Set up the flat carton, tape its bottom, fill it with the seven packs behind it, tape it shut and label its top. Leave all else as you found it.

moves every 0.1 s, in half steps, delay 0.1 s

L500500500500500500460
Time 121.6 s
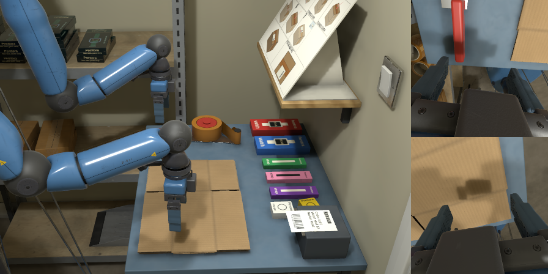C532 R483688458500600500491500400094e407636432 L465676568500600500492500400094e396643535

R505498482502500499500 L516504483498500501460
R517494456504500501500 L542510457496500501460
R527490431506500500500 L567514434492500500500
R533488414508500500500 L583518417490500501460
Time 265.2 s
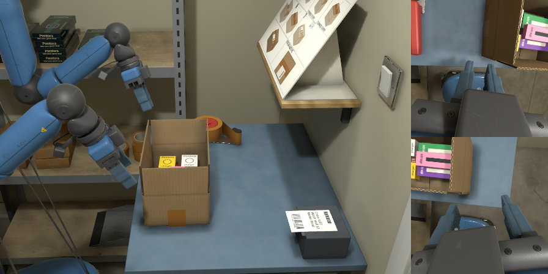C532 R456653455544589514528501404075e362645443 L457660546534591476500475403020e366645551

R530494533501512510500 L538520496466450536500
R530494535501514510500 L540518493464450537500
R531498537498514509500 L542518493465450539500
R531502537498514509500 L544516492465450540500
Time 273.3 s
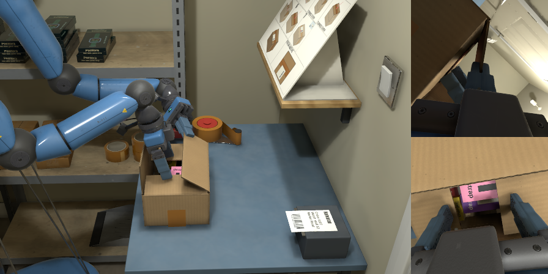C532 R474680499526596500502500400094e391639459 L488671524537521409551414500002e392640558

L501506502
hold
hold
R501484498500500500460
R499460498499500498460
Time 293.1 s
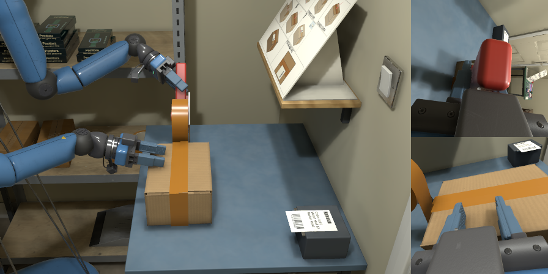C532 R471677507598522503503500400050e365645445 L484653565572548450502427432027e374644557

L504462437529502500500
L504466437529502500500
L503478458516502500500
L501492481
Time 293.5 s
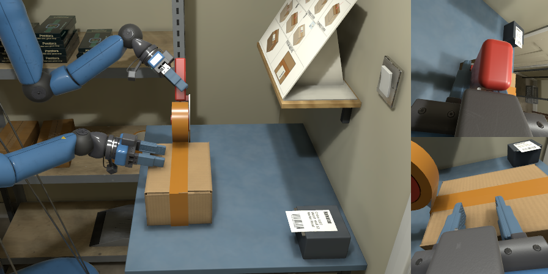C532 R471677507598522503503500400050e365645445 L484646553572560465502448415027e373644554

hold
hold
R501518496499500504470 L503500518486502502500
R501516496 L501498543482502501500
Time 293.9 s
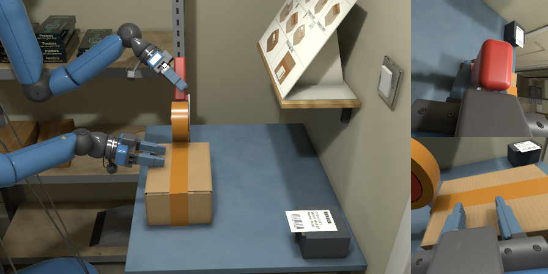C532 R471677507598522503503500400050e365645445 L484646553572560465502448415027e373644553

R501510496 L504492567479500499500
R499500496 L503492578477498500500
R499486498 L500494577474486503500
R502472499501500504500 L499498565469470506500
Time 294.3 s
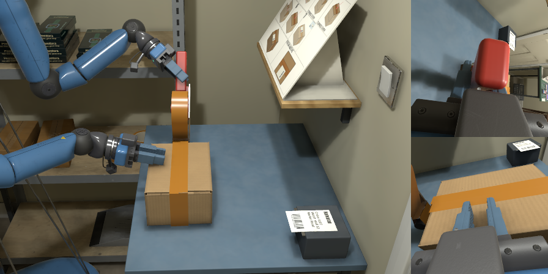C532 R471676506597524502503500400020e364645444 L485645568572554456503434425026e377644558

R507468488510500506500 L499502550463460510500
R511474472518498505500 L496506540459456511500
R516482460525496508500 L496512532458454512500
R519486455529496509500 L498522523454454513500
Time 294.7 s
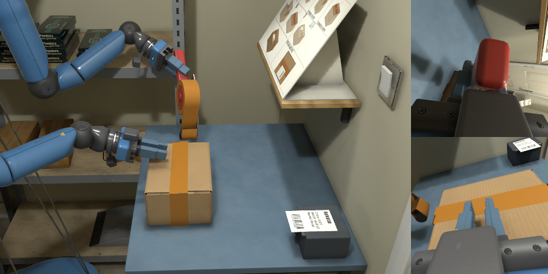C532 R473670503596527506504509401020e362645442 L484646580581548465528418451026e375644559

R523488454532498510500 L497530513452454515500
R524490452534498510500 L497538505450454516500
R522492451535498507500 L496542501450454516500
R521492449537498507500 L494546500450456516500
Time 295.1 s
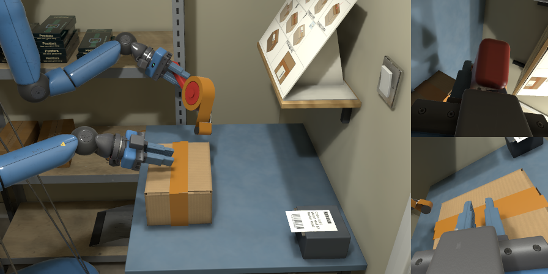C532 R479668492593532516504534406020e357645439 L484654582585547479548412497026e369645554

R521494449537500507500 L493550496450456516500
R521494449536502505500 L493552496450456516500
R522494451538504502500 L493554496450456514500
R522494451538506502500 L493554496450456514500
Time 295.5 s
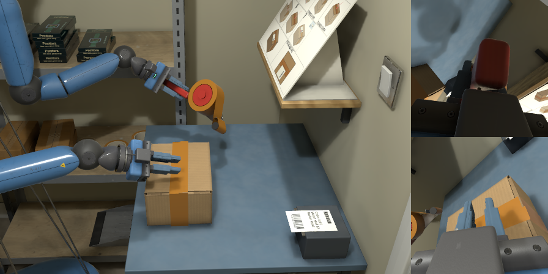C532 R483667481592530524502559420020e354645439 L483666582584553491551427545026e364645551

R521496449538508502500 L492558494450456514500
R521496449538508502500 L492556494452456513500
R522496451539506500500 L492556492452456513500
R520496451539508500500 L492556492452456513500
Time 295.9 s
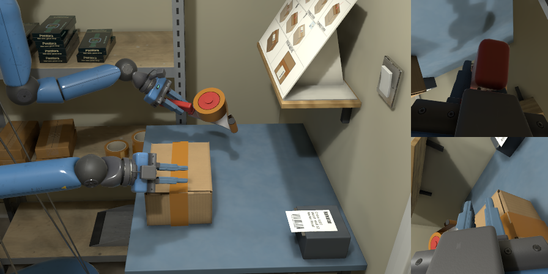C532 R489666470593524527497580440020e355645441 L482679581579561499535456583026e361645550

R519496449537508500500 L492556492455458510500
R520496451537506498500 L492554492459462509500
R518496452536506496500 L492552494465466507500
R516498452536508496500 L494550493471472506500
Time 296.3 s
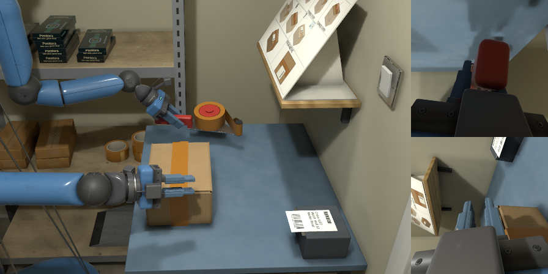C532 R493665459595515528496594466020e358645443 L480692580572569502508489599026e362645551

R517498454536508496500 L496548495482486503500
R516498458534506495500 L498542499
R513498463529504494500 L498528501
R511498470523504494500 L498516501
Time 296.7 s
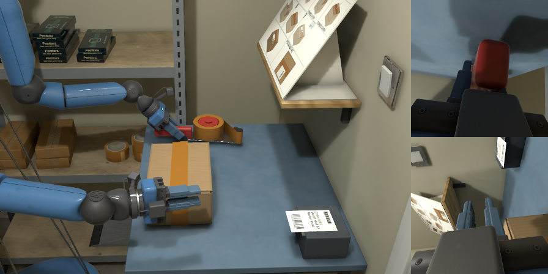C532 R497665449596504526498600491020e362645443 L480703579570572501498501600026e365645551

R505498482514504496500 L500506500
L498502499501498498500
R498500501500500500500 L498500499
hold
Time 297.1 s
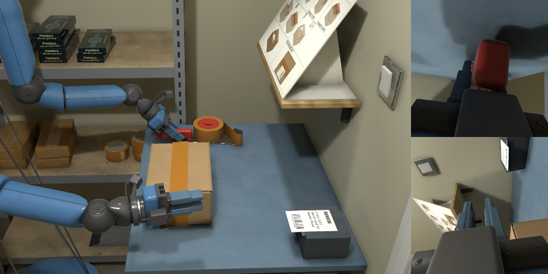C532 R498665446597500524500600500020e364645443 L480705579571571502498500600026e365645551

L500500500500502500514
hold
hold
hold
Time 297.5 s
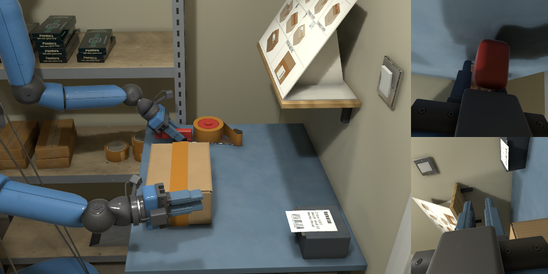C532 R498665446597500525500600500020e364645443 L480705579571571501498500600027e365645552

hold
hold
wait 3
L492492500
L481482499
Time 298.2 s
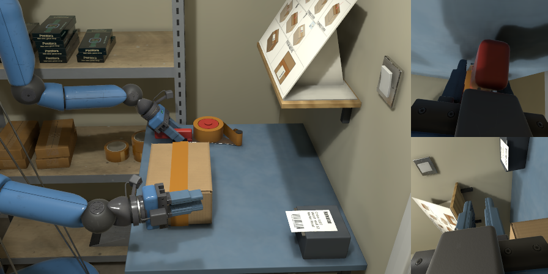C532 R498665446597500525500600500020e364645443 L479705579570571501498500600040e365645552

L463462500
L447446494
L440438471501512502500
L442436445502526506500
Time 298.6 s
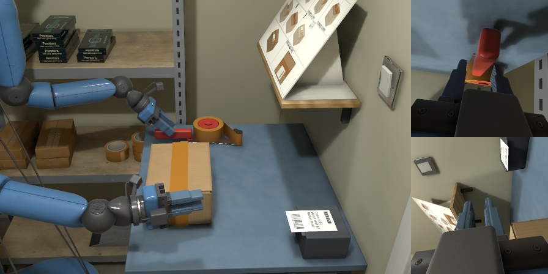C532 R498665446597500525500600500020e364645443 L470695577570571501500500600040e357645548

L445436426504536507500
L443438414505542509500
L439436405503546510500
L435436404502548508500
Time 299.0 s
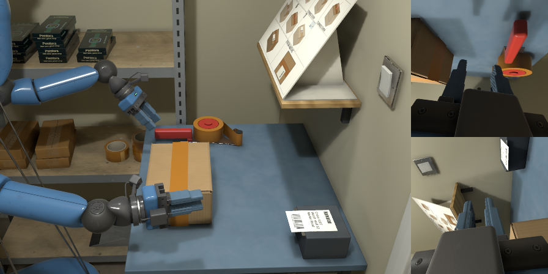C532 R498665446597500525500600500020e364645443 L457681561564575484527497596040e345643545

L431436407502550506500
L430438409499552504500
L431440413499550504500
L435446420499548504500
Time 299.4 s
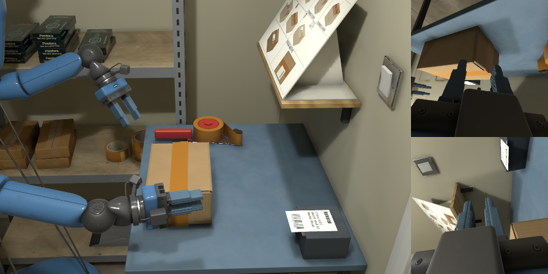C532 R498665446597500525500600500020e364645443 L442667541551578464560498580040e337641544

L442454431499542502500
L452462447497534503500
L473478468497522503500
hold
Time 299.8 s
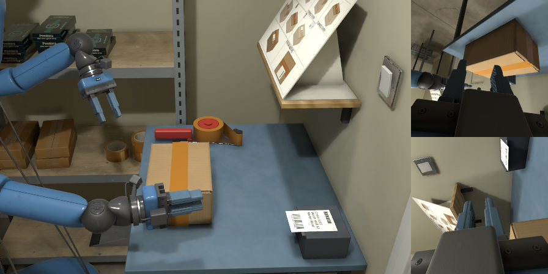C532 R498665446597500525500600500020e364645443 L430658527537579451580500560040e334641547

hold
L500500500500500500500
hold
hold
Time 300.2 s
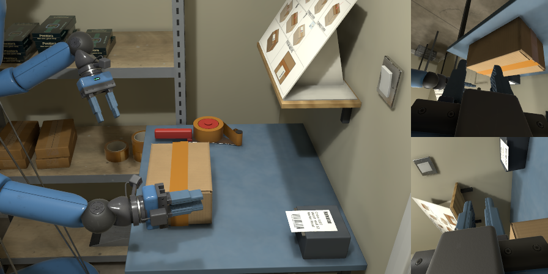C532 R498665446597500525500600500020e364645443 L430658527536579450581500559040e335641547

B504500500
B511500500
B518500501
B525500501
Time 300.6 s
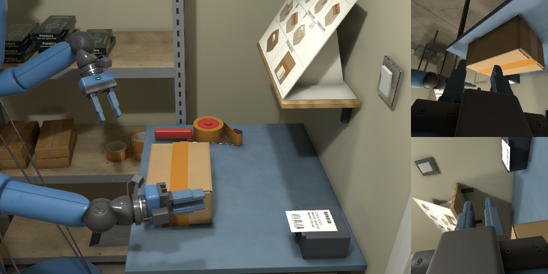C532 R500664446597500525500600500020e366645443 L432657527537579450581499559040e337641547

B531501501
B534501501
B536501501
B538500501
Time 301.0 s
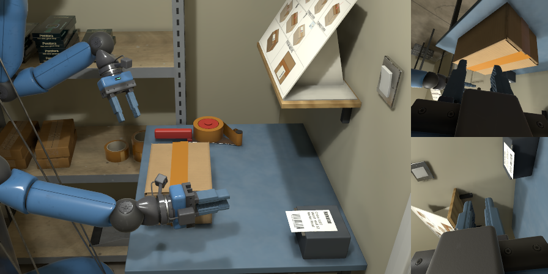C532 R515665447597500525500600500020e379645443 L447658528537579450581500559040e349641548

B537500501
B535500501
B531501501
B526501501
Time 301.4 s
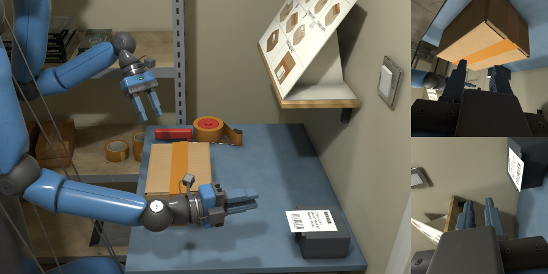C532 R532665448597500525500600500020e396645443 L463658528537579451580500559040e366641548

B519500501
B512500501
hold
hold
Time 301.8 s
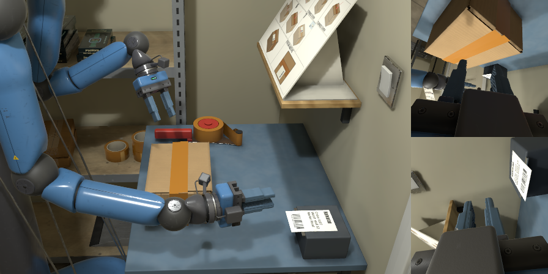C532 R539665449597500526500600500020e405645444 L471658529537579451580500560040e375641548

R496496499
hold
hold
hold
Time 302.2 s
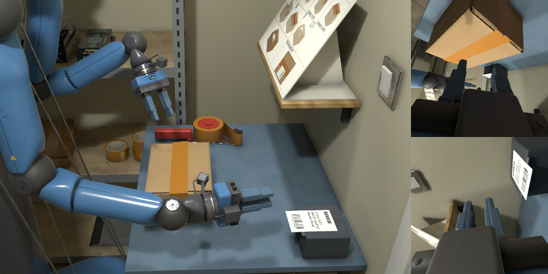C532 R538665448597500526500600500020e405645444 L470658529537579451580500560040e374641548

R510530497 L502500499500500500460
R517560495
R523576494
R525582493
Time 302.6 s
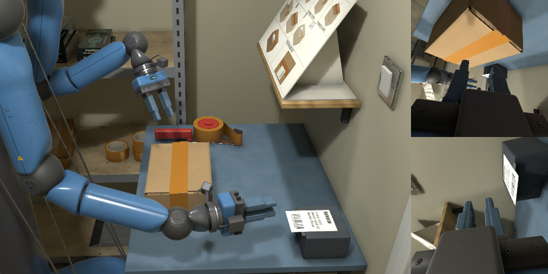C532 R541673448597500526500600500020e409645443 L470658529537579451580500560026e375641548

R524580498 L500500500
R521568502500502500500
R511540501
R502512499
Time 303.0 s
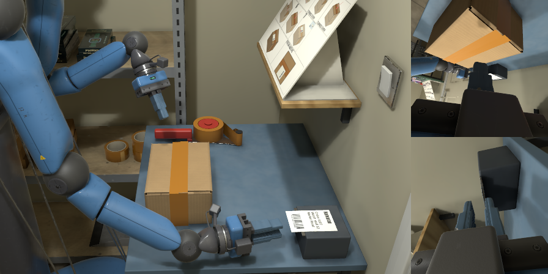C532 R546689447597499525501600500020e424643441 L470658529537579451580500560000e374641548

hold
hold
hold
hold
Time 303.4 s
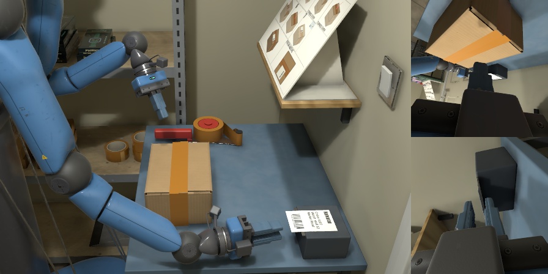C532 R546690447597499525500600500020e425642441 L470658529537579451580500560000e374641548

R522500506
R543500513501500502500
R547498512
R538500510
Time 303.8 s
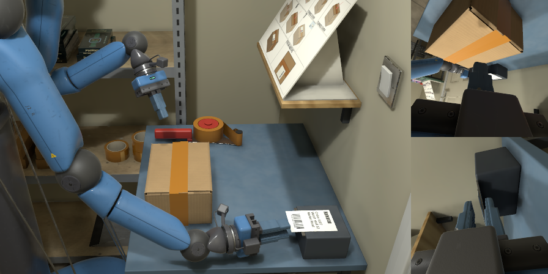C532 R552690449597500525500600500020e431641441 L470658529537579451580500560000e374641548

R521500507
hold
R498500501
hold
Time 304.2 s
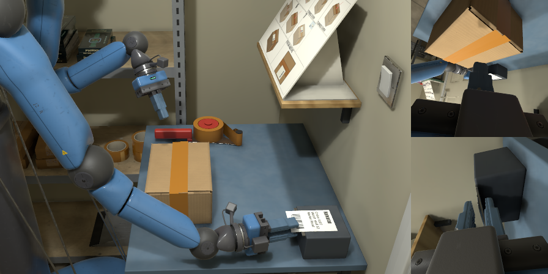C532 R556690450597500525500600500020e438639441 L470658529537579451580500560000e374641548

R500500500498500501480
hold
R500500500500500500500
hold
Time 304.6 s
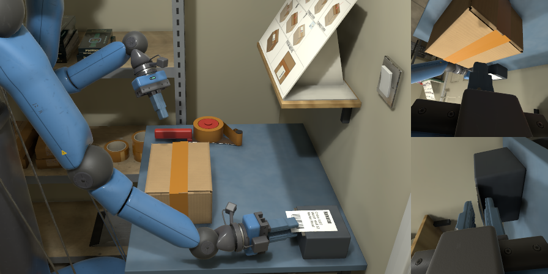C532 R556690450597501525499600500020e438639441 L470658529537579451580500560000e374641548

hold
hold
hold
hold
hold
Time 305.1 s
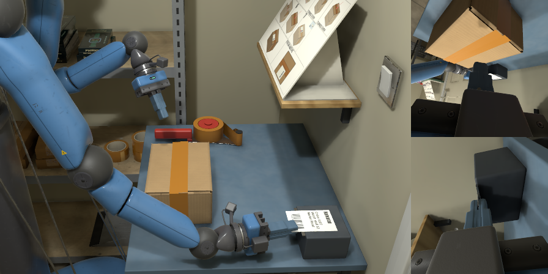C532 R556690450597500525500600500000e438639441 L470658529537579451580500560000e374641548

hold
R498494501
R496486499
R489476499
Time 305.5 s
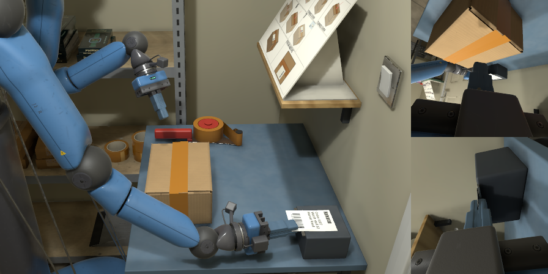C532 R556689450597501525500600500000e437639441 L470658529537579451580500560000e374641548

R481466499
R473448499
R466434503499496498500
R451440517499484496500
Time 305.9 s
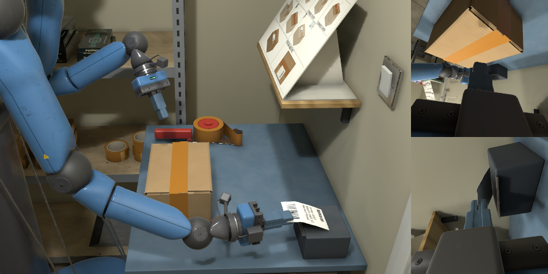C532 R551680450597501525499600500000e426642442 L470658529537579451580500560000e374641548

R435454534499468496500
R420468551498452499500
R410476560496444501500
R401482564495438504500
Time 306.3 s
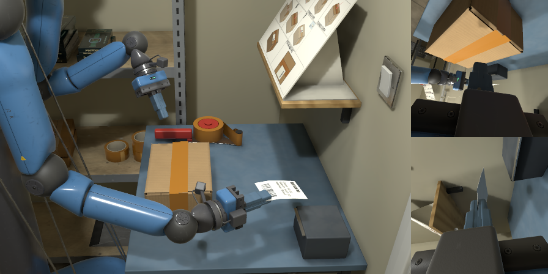C532 R536670458586501550501600498000e412645443 L470658529537579451580500560000e374641548

R396484568493434504500
R394486566493432506500
R391488565492430508500
R390488561492430508500
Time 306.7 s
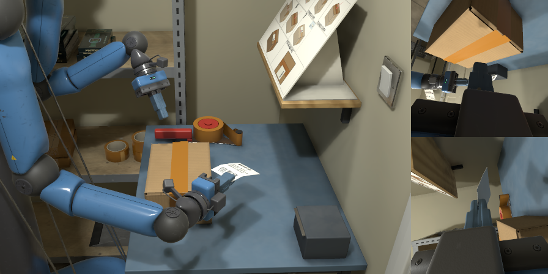C532 R513667473553508585498600492000e406645443 L470658529537579451580500560000e374641548

R391488556491430506500
R394490552491432506500
R400490546492436508500
R413494538491444506500
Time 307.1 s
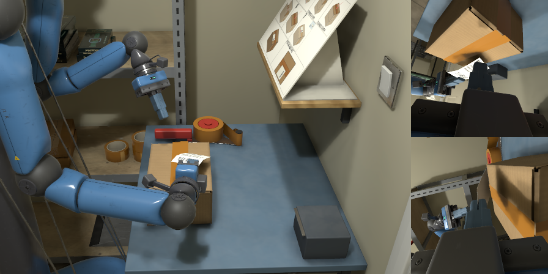C532 R489665484505517598498599484000e408645443 L470658529537579451580500560000e374641548

R431496529493454504500
R459498515497472503500
R485498504501488502500
R498498501
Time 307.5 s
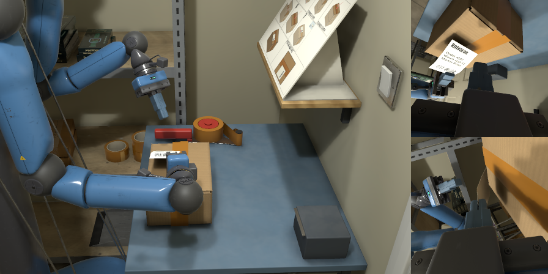C532 R477665489479521595500598478000e410645443 L470658529537579451580500560000e374641548

hold
R500502500 L501502496
R501520502500498500500 L507508473
R501536504500496500500 L513518449500502500500
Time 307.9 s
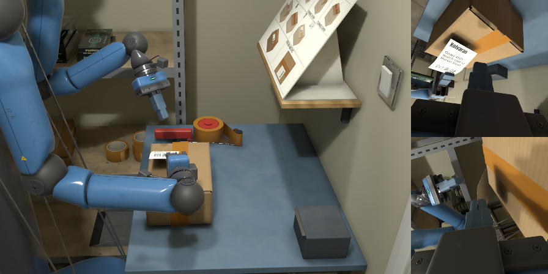C532 R477665489478520595500598479000e411645443 L470658527537579451580500560000e374641548

R501536498494496500500 L509534433
R500532492485498500500 L504550431
R500528492481500499500 L500558440
R498522494481500499500 L498560453
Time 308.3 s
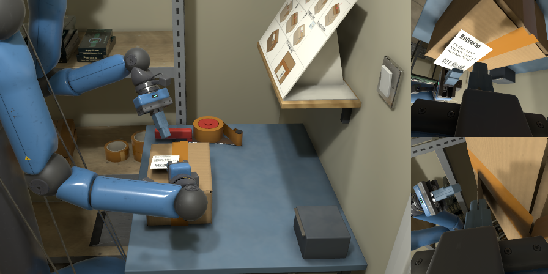C532 R477673489476527593500596472000e413645443 L472667513536579451581500559000e375641556

R498512499 L498550471
R500504500 L499536490
L499524498
L500516500
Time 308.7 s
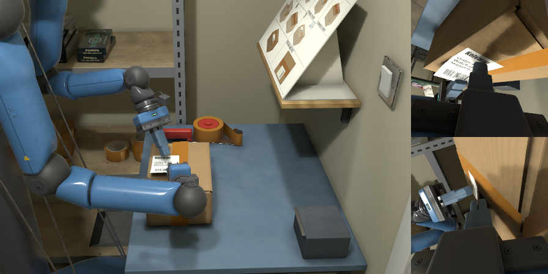C532 R477676488476533591501594466000e413645443 L472677508536579450581500559000e375641560

L500508500
hold
hold
R500500500498500501510
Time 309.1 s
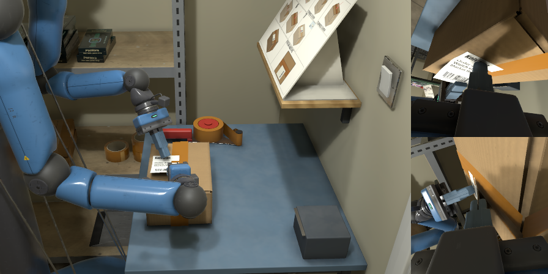C532 R477676488476533591501594466000e413645443 L472678508537578450581500559000e374640560

R500498500498500501509
R500498500500500500500
hold
hold
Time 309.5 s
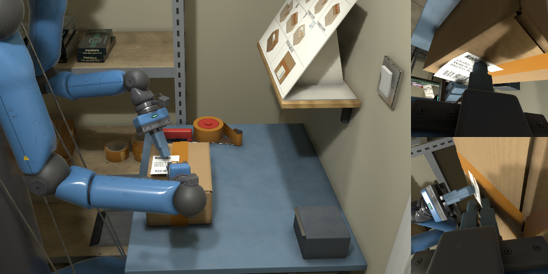C532 R477675488476534591501594465009e413645443 L472678508537578450581500559000e374640560

hold
R501498496
R501498487
R502496477500502500500 L500500500
R507494465500504500500 L501490498
